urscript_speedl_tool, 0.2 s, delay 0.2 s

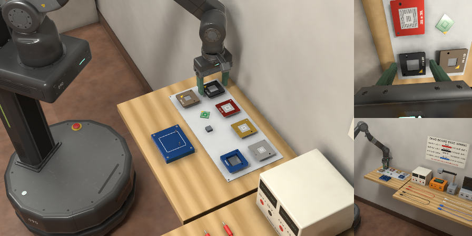R 60 1025 1108, 0 100 0, -90 0 -44, 75. Camera 1054, -4 72 69, 100 5 0

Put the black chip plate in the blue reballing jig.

speedl(in_tool([0.000, 0.000, 0.000, 0.00, 0.00, 0.00]), a=5)
rq_move(132)
